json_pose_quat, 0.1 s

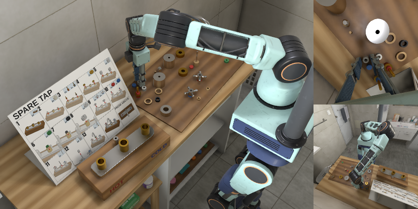R 568 65 36, 0 0 -100, -93 38 0, 29. Base. Camera -144 858 1126, 40 -51 -76, -79 -61 -1
{"arm": {"position": [0.568, 0.065, 0.036], "rotation": [0.000, 0.559, -0.829, -0.002], "gripper": 0.029}, "base": [0.000, 0.000, 0.000]}

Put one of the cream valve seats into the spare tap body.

{"arm": {"gripper": 0.009}}
